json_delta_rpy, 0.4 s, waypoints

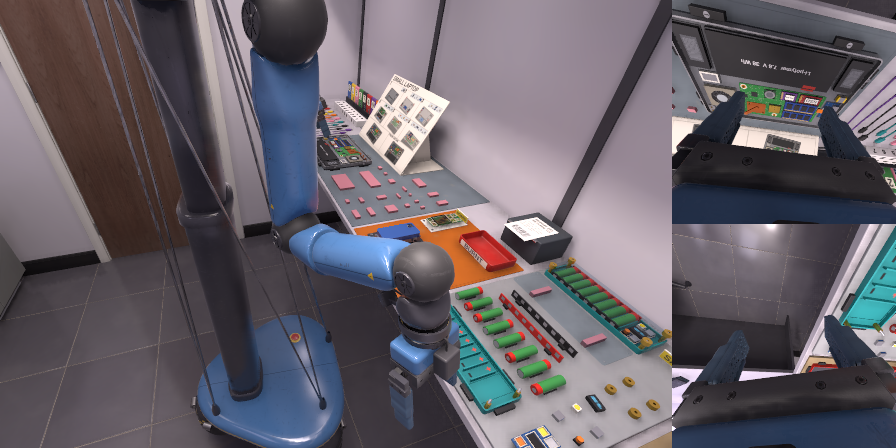R 240 -532 88, 12 -23 -97, 89 46 0, 94. L 273 557 102, 36 5 -93, -12 99 1, 91. Base. Camera 34 -763 602, 18 79 -59, 98 -21 3

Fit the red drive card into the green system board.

{"right": {"position": {"x": 0.3, "y": 0.5, "z": 0.1}}, "left": {"position": {"x": -0.9, "y": -1.5, "z": 1.7}, "rotation": {"roll": -0.3, "pitch": -0.6, "yaw": 0.0}, "grip": 1.00}, "base": {"forward": 0.1, "left": 0.2, "turn_left": 0.0}}
